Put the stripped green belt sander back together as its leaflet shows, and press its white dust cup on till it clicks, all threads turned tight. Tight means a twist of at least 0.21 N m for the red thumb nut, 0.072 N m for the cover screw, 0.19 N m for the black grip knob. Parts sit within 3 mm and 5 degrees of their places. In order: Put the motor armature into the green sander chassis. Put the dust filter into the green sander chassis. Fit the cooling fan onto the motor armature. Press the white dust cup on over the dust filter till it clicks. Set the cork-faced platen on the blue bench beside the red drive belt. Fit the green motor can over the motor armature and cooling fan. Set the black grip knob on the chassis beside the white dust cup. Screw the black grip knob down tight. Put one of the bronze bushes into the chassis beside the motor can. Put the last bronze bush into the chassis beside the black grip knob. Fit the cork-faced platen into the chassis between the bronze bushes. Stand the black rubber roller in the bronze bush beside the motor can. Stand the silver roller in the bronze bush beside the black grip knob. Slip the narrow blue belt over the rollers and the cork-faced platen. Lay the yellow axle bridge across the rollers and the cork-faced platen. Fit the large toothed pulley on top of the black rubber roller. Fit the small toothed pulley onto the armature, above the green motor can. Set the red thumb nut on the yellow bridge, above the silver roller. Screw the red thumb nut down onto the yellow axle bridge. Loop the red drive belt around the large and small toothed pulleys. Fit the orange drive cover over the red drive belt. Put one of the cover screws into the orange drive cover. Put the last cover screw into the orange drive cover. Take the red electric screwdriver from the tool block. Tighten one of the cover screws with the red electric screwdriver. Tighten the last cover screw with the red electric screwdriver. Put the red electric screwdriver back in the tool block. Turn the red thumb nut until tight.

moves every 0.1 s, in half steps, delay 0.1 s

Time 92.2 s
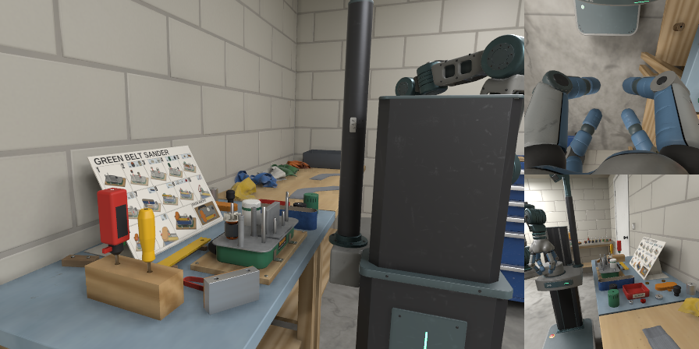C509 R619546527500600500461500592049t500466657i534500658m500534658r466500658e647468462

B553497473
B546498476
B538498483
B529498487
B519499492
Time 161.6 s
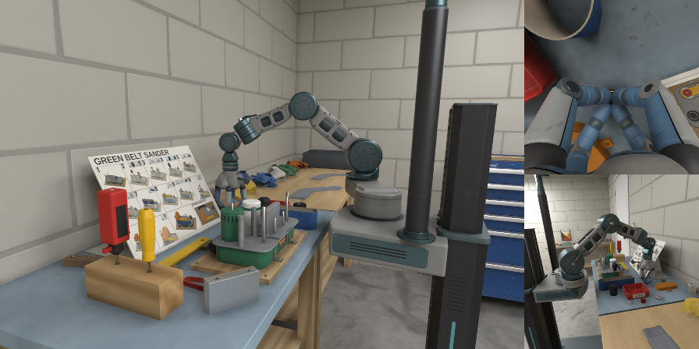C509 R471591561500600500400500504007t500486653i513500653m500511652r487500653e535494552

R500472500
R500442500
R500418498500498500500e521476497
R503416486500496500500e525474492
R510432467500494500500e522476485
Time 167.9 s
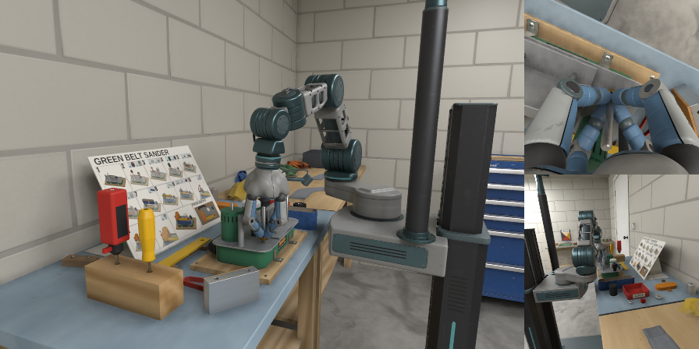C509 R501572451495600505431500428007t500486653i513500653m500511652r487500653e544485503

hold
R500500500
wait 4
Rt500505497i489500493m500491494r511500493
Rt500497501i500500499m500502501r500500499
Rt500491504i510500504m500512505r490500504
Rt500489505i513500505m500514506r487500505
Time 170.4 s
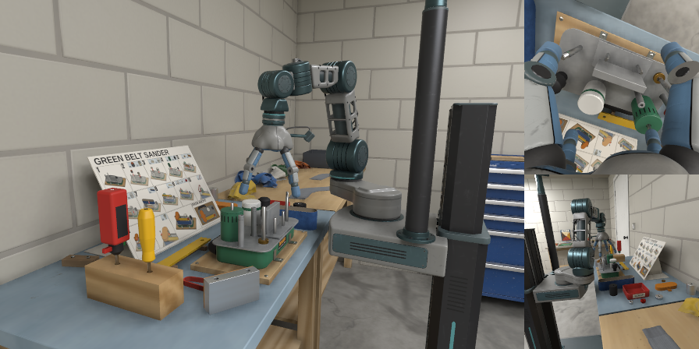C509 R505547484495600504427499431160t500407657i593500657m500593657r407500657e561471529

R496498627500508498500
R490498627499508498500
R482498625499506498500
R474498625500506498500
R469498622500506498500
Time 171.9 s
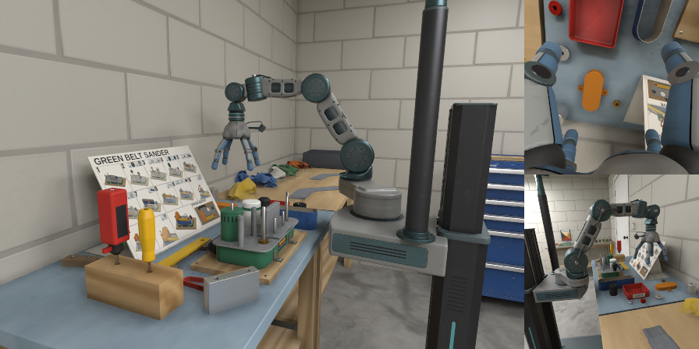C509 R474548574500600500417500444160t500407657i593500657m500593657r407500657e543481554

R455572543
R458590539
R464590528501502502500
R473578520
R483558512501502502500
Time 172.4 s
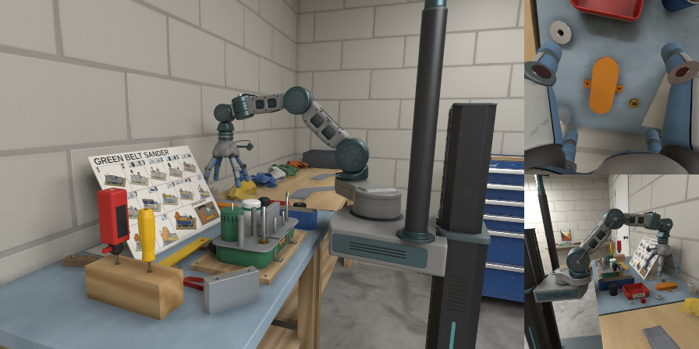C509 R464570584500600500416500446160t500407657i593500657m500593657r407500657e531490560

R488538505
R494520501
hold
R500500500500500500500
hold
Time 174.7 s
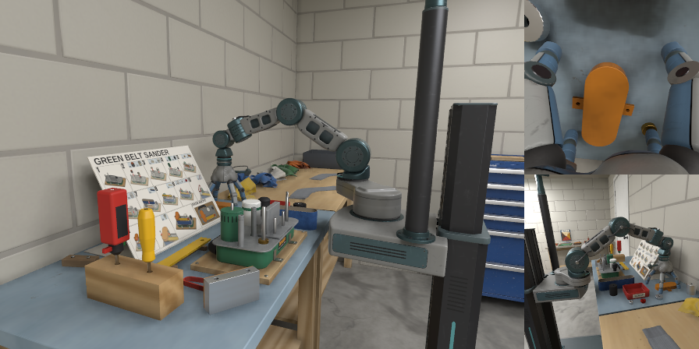C509 R463590585500600500416500446160t500407657i593500657m500593657r407500657e527499562

hold
hold
R500504500
hold
R500502508
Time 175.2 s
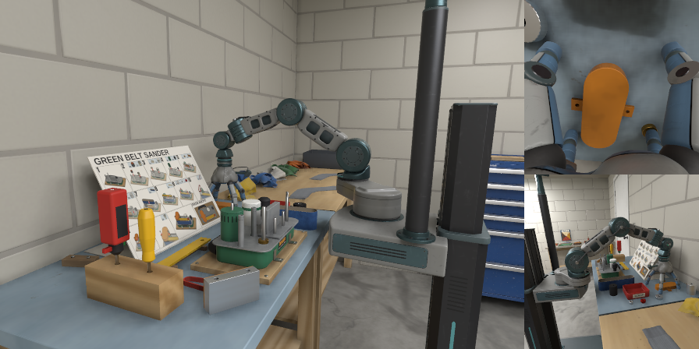C509 R463590585499600500416499446160t500407657i593500657m500594657r407500657e527499563

R500502516
R499502520m500498501
R499502520m500497501
R499502520
R499502520
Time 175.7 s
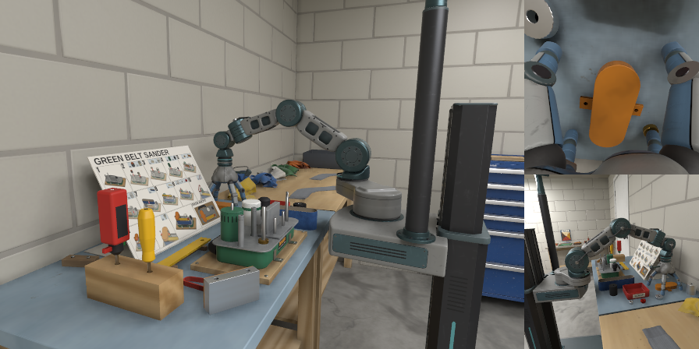C509 R463591589499600500416499446160t500407657i593500657m500595657r407500657e526500565

R499502514m500496501
Rm500496502
Rm500496502
Rm500496502
R501498502
R501480502
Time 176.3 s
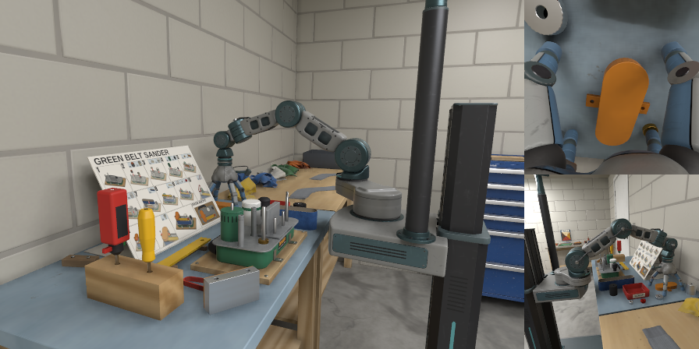C509 R463590591499600500416499446160t500407657i593500657m500593657r407500657e526500565

R500454502t500506500i493500500m500498501r507500500
R497420497t500513500i487500500m500501499r513500500
R491398494500504500500t500512500i488500500m500502499r512500500e509472490
R475390484500510498500t500511500i489500500r512500500e492484484
R459392476500516498500t500512500i488500500r512500500
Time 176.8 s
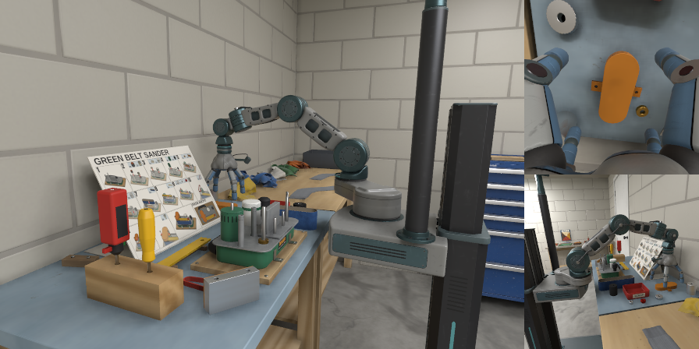C509 R461569590499600500414500449153t500420658i580500658m500592658r420500658e527495563

R444396466500520498500t500512500i488500500r512500500
R441400463500522500500t500511500i488500500r512500500
R446412467500520500500t500512500i489500500r512500500
R455428473500516500500t500512500i488500500r512500500
R464452477500514500500t500512500i488500500r512500500
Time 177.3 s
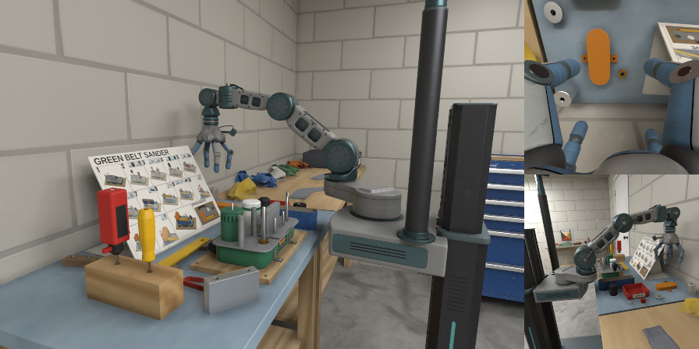C509 R448547582500600500407500463137t500437658i565500658m500593658r436500658e513495556

R475478484500510498500t500512500i488500500r512500500
R484516490500506498500t500512500i488500500r512500500
R491552496500504500500t500512500i488500500r512500500
R496586499t500512500i488500500r512500500e516490500
R500604500t500512500i487500500r512500500e515488499
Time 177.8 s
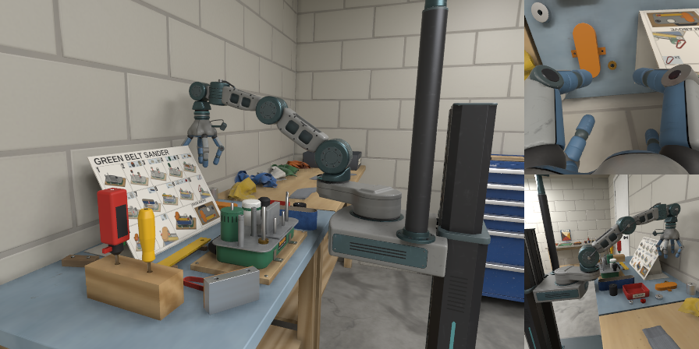C509 R443549579500600500405500470118t500456658i547500658m500593658r453500658e510497554

R499602496t500513500i487500500r513500500e508498502
R500584498t500513500i487500500r513500500e503506505
R501558502t500506500i488500500r512500500
R500538500t500505500i494500500r506500500
R500518498t500501499m500499500
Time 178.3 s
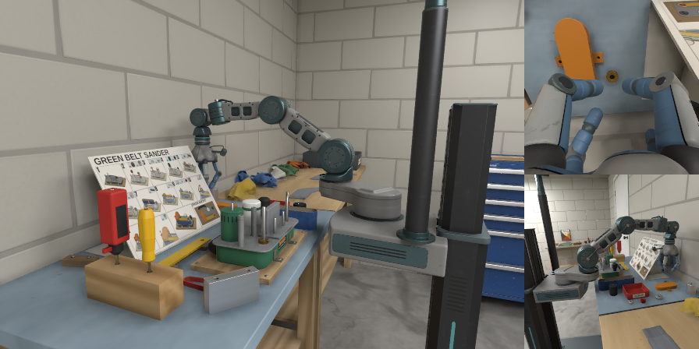C509 R443572578500600500405500470101t500472658i528500658m500593658r472500658e511498555

R500506500t500506498i493500497m500491503r507500497
Rt500501500i497500500m500495500r502500500
Rm500489499
Ri501500501m500492498
Rm500491499
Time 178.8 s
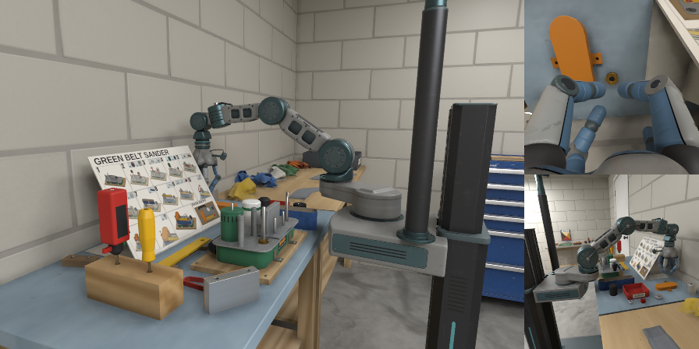C509 R443573578500600500405500470090t500475657i525500657m500584658r475500657e511498555

Rm500489500
Rm500488500
Rm500488500
Rm500488500
Rm500488500
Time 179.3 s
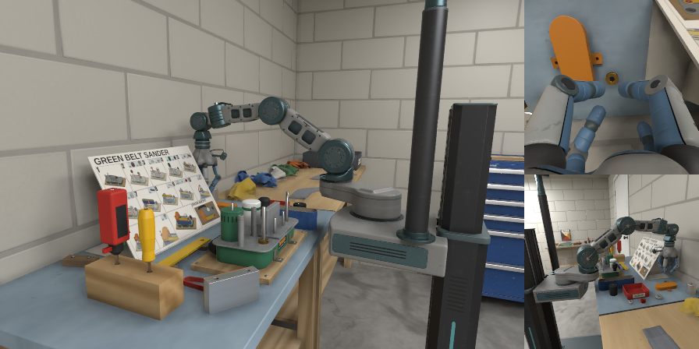C509 R443573578500600500405500470072t500475658i526500658m500566658r474500658e511498555

Rm500488500
Rm500488500
Rm500488500
R500510500m500488500
R502536499m500488500
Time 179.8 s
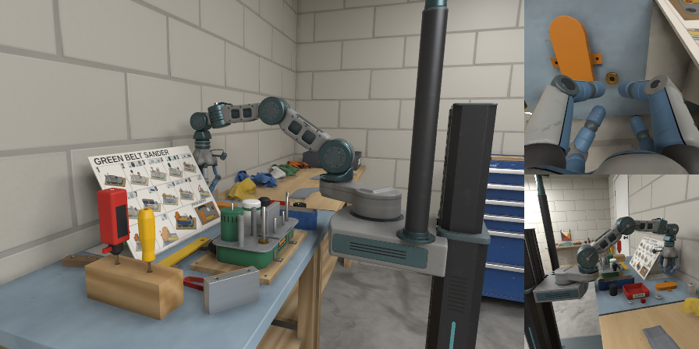C509 R443573578500600500405500470055t500475658i526500658m500549658r474500658e511498555

R502560499m500488500
R500568500m500487500
R500560500m500487500
R500546498m500487500
R500530498t500505497i491500496m500493497r509500496
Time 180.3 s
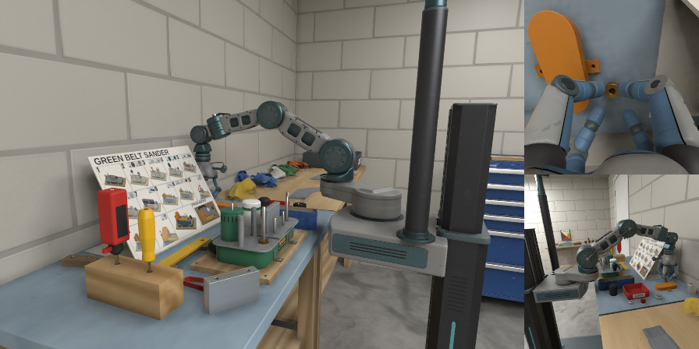C509 R443588578500600500405500470037t500475658i526500658m500531658r474500658e509503556

R500520500t500499500i500500499m500495500r500500499
R500512500t500499500i501500500m500498500r499500500
hold
hold
Ri501500501
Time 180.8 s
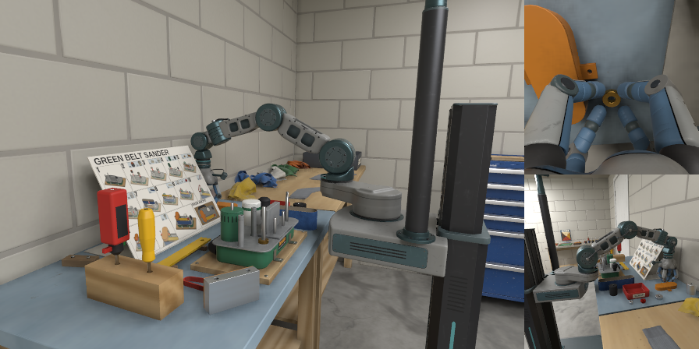C509 R443591578500600500405500470032t500475657i525500657m500526657r475500657e508503556

Rt500501500i499500500m500498500r502500500
Rt500507497i488500495m500488495r512500495
Rt500514493i479500489m500478489r522500489
R500502500t500516492i475500486m500475486r525500486
Rt500509496i484500492m500486493r515500492
Rt500503500i490500496m500492497r509500496
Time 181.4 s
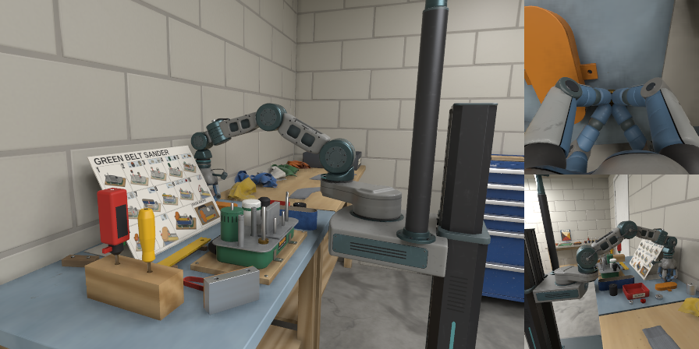C509 R443591578500600500405500470007t500486652i513500652m500513652r487500652e508503556

Rt500503499i489500495m500491495r510500495
Rt500504498i488500494m500489494r511500494
Rt500505497i487500492m500488493r512500492
Ri486500492r514500492
Rt500506497m500487492
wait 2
R500482500
R500456500
R500416502
R502390500
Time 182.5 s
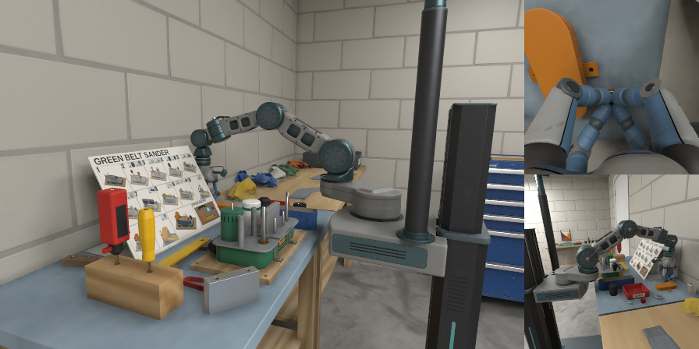C509 R444585578500600500405500470007t500486652i513500653m500512652r488500653e510500555

R505378497
R514382491e521468491
R533400481
R556424470
R582448450
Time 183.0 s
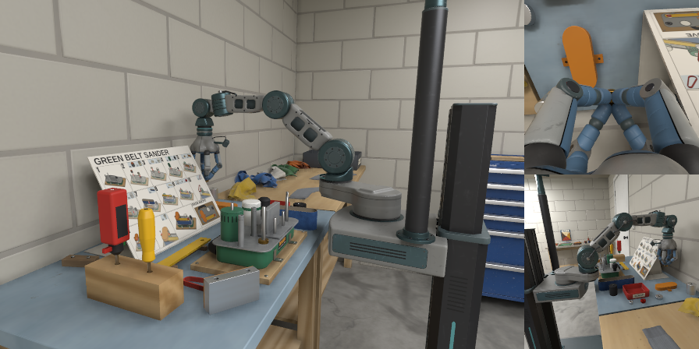C509 R448556575499600500405500470007t500486652i513500653m500512652r488500653e519488552

R598466435
R606480425
R606488418499498498500
R601490413
R598490410
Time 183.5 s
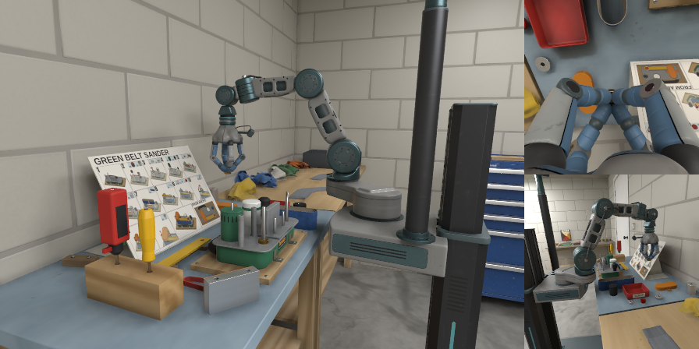C509 R474549557499600501405500469007t500486652i513500653m500512652r488500653e548473544

R595492405
R591492403
R586492397
R581492394499498498500
R576492391
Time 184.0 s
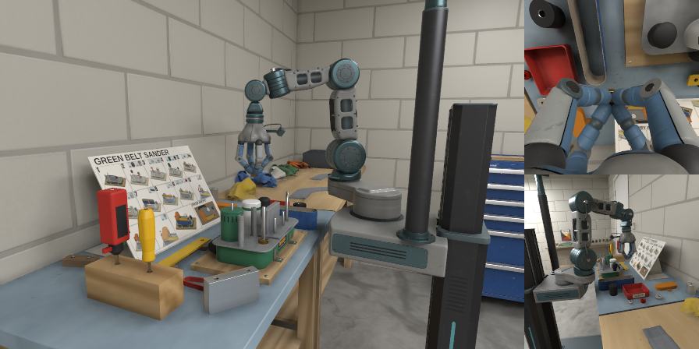C509 R498547532499600501405499469007t500486652i513500653m500512652r487500653e570468541

R570492387
R563494390
R556496396
R544502412
R533510430
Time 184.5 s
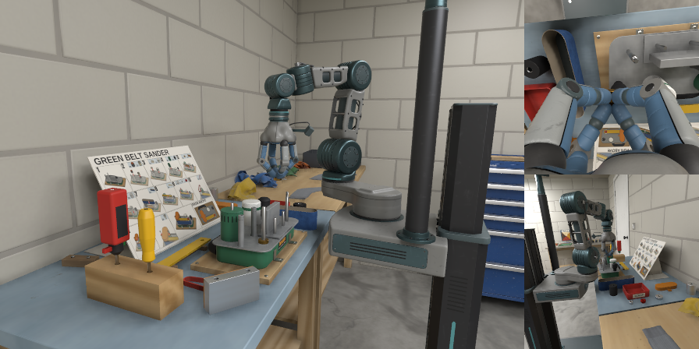C509 R515546502499600501405500469007t500486652i513500653m500512652r487500653e572470544

R521520456e486492490
R510524476
R506516491
hold
R499500498498498500500
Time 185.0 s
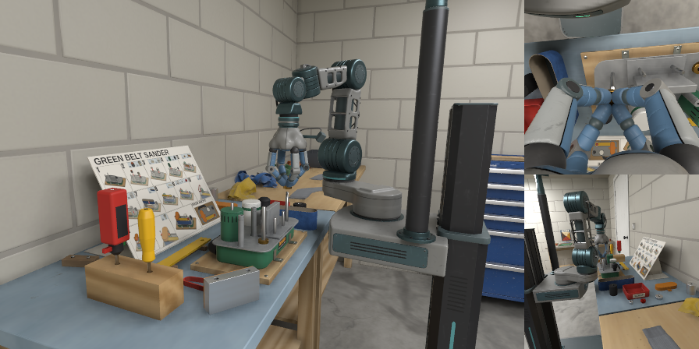C509 R518550495500600501405500469007t500486652i513500653m500512652r488500653e570468542

hold
R500500500
hold
R500504500
R500510500
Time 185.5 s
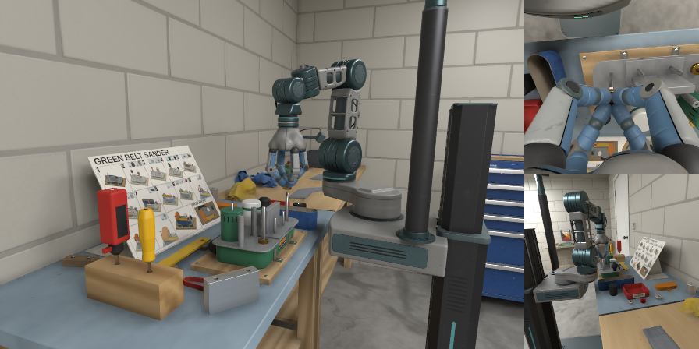C509 R518550495500600500405500468007t500486652i513500653m500512652r488500653e570468542

R500512500
R500510500
R500510500
R500510500
R500506500
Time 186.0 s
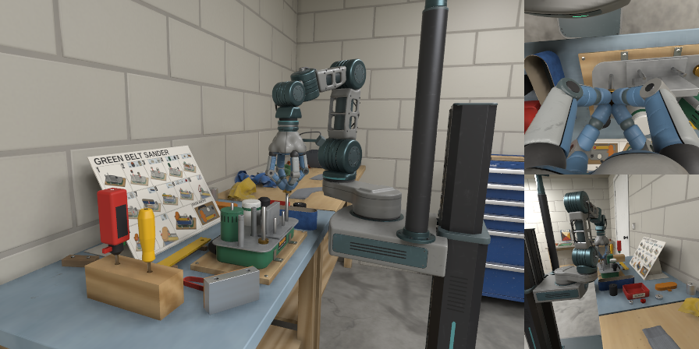C509 R518553495500600500405500468007t500486652i513500653m500512652r488500653e569468542

R500502500
hold
hold
R500514500
R500530500
R500540500
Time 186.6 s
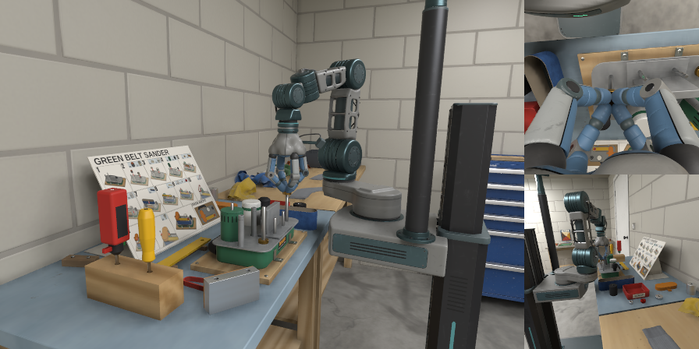C509 R518555495500600500405500468007t500486652i513500653m500512652r488500653e568468541

R500544500
R500548500
R500550500
R500552500
R500548498
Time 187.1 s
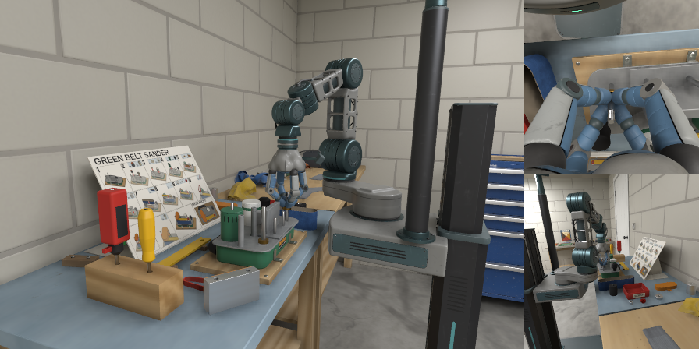C509 R518568495500600500405500468007t500486652i513500653m500512652r487500653e564468537

R500538498
R500526500
hold
hold
hold
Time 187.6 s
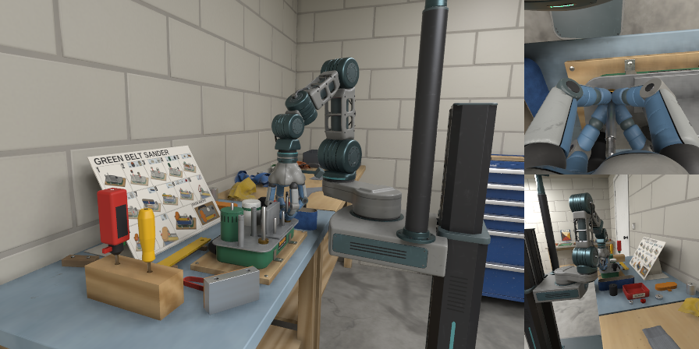C509 R518574495500600500405500468007t500486652i513500653m500512652r487500653e562468535

R500500500
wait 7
Rr513500492
Rt500501500i493500496m500494497r507500496
Rt500493503i505500502m500506503r495500502
Rt500488505i512500505m500513505r487500505
Rt500487505i514500505m500515506r485500505
Ri513500505m500511504r487500505
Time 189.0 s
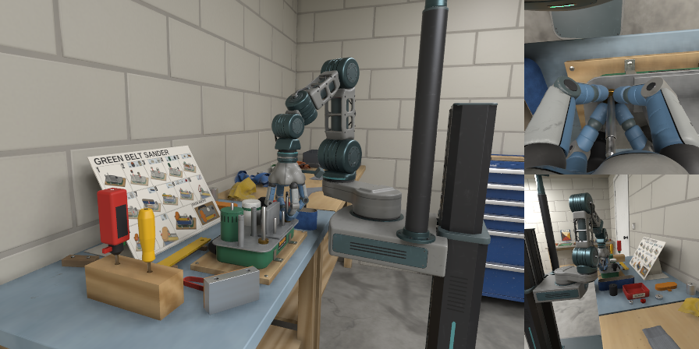C509 R518574495500600500405500468027t500476657i522500656m500522656r478500656e562468535

R500496500t500497501i505500502m500505502r495500502
R500478500i501500500m500501500r499500500
R500454500t500501499
R500428500
R500416500t500501500
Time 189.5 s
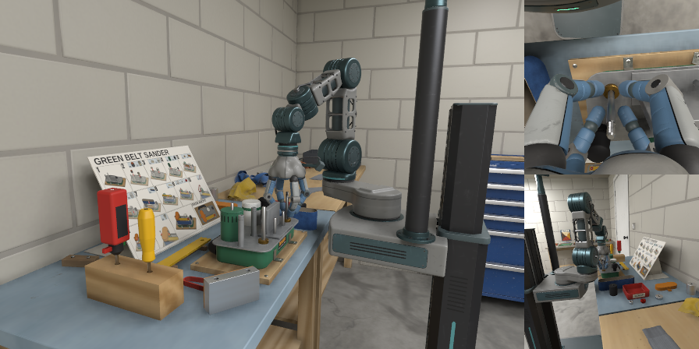C509 R518565495500600500405500468033t500474657i526500658m500526657r474500657e566468539

R500424500
R500444500
R498472500
R498498500
R500518500
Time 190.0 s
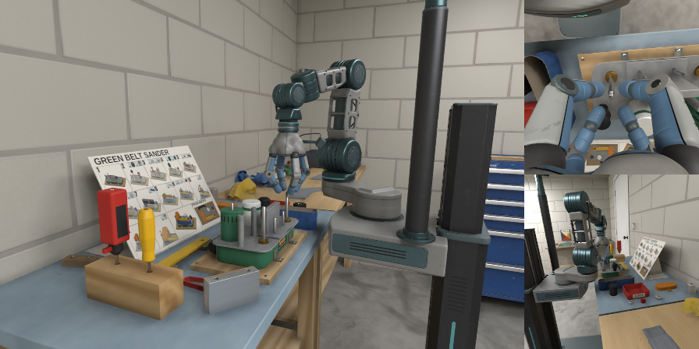C509 R518554495500600500405500468033t500474658i526500657m500526657r474500657e569468542

R500524500
R500518500
hold
hold
hold
Rt500495502i506500502m500504502r494500502
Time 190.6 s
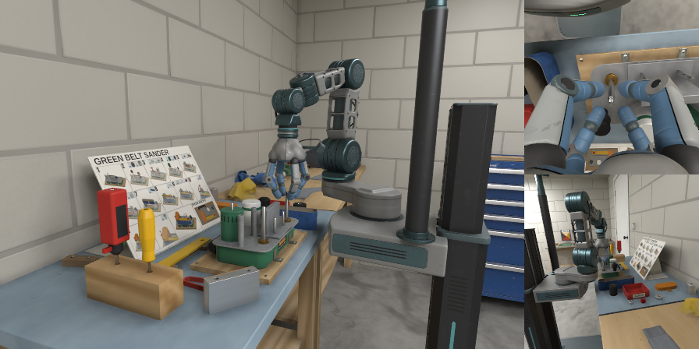C509 R518557495500600500405500468033t500474658i526500657m500526657r474500657e568468541

Rt500478506i527500506m500522506r473500506
Rt500456505i558500502m500546505r442500502
Rt500443499i583500485m500557500r417500485
Rt500455494i572500477m500549494r428500477
Rt500474494
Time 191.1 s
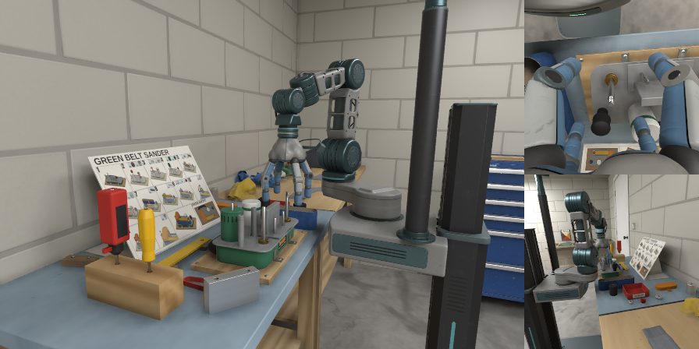C509 R518557495500600500405500468144t500417661i603500653m500580662r397500653e568468541

hold
Ri509500493r491500493
Rm500502500
R499490496
R496472489t500501500m500499500
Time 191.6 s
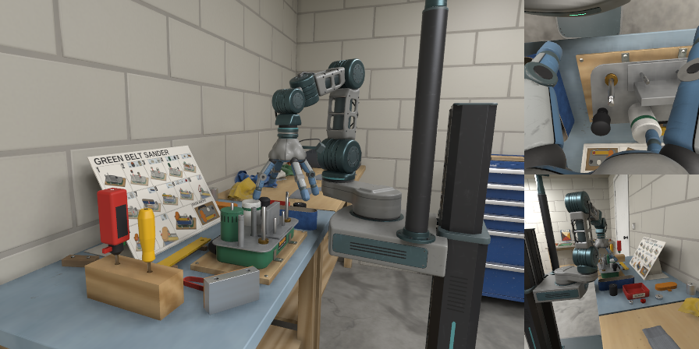C509 R518556495500600500405500468160t500407658i624500639m500594657r376500638e568468541

R490466473500498500500t500512500m500488500
R481470450500496500500
R469480423500494500500t500510499m500489499
R462486402500490500500t500510499m500489499
R458490391500490500500t500511500m500489500
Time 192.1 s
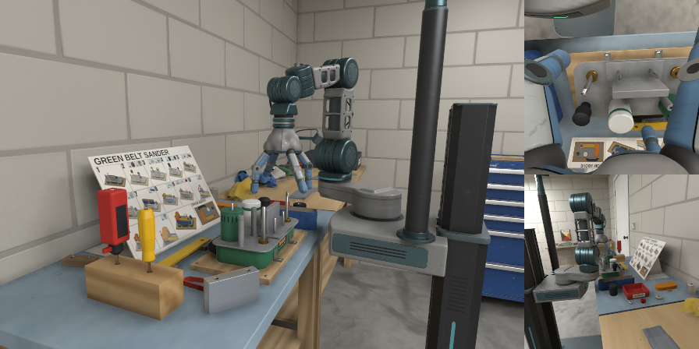C509 R512549479500600500407500464139t500421657i624500638m500580657r376500638e558468532

R457494387500490500500t500504500m500494501r501500501
R458498385500490502500t500511501i497500502m500483502r503500503
R457502387500490502500t500504500i499500500m500494500r501500500
R457502387500490502500t500511500i497500502m500484500r502500502
R455504386498490501500t500497500i502500498m500505499r498500498
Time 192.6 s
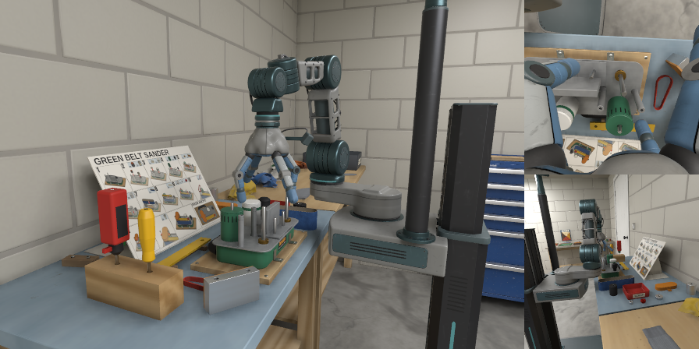C509 R500549449501600501410501455112t500434658i622500640m500564658r377500640e540472508

R457510387498490501500i501500499
R457518389498490501500r498500498
R460528394500490502500t500498499i501500499e455544405
R462538400500490502500i501500500
R469542416498492501500
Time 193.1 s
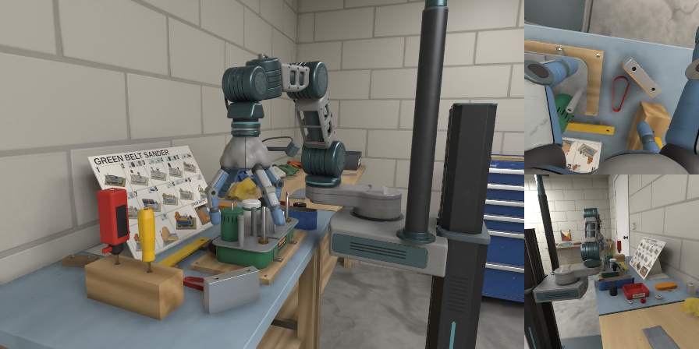C509 R489554421501600501415501447121t500430657i623500638m500570658r376500638e527482481

R473542434498494501500i501500500
R482536457
R488528474498498501500
R495516486
hold
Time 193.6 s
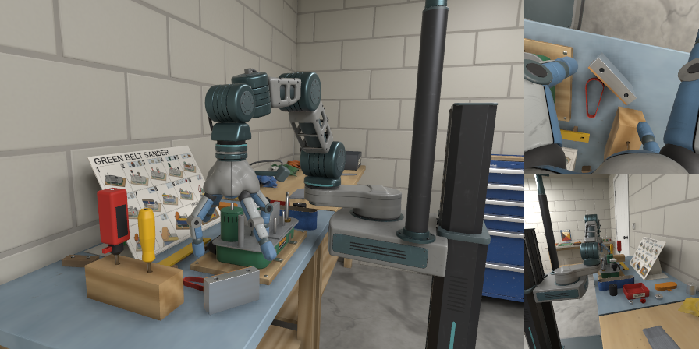C509 R485563410501600500417501445121t500430657i624500638m500570658r376500638e522488470

R500500500500500502500
hold
hold
R500504500
R500526500
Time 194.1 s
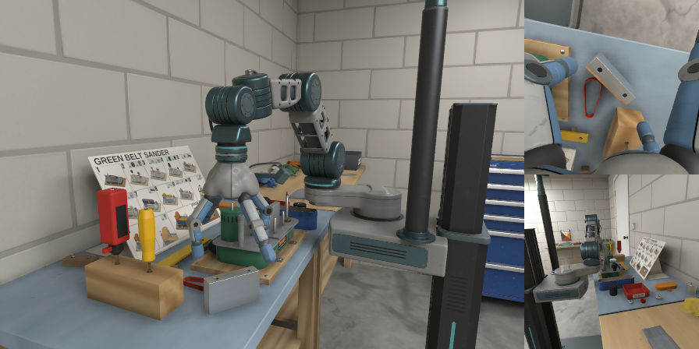C509 R485563409500600500417500445121t500430657i624500638m500570658r376500638e522488470

R500550500
R500564500
R500562500
R500548500
R500532500
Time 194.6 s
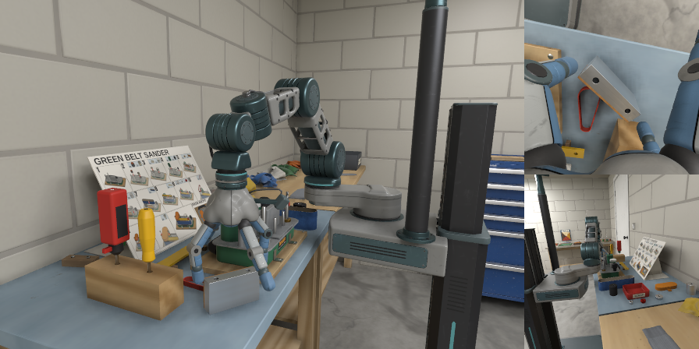C509 R485578409500600500417500445121t500430657i624500638m500570658r376500638e521492468

R500516500
hold
hold
Rt500506501m500496500
hold
Rt500505500m500496500
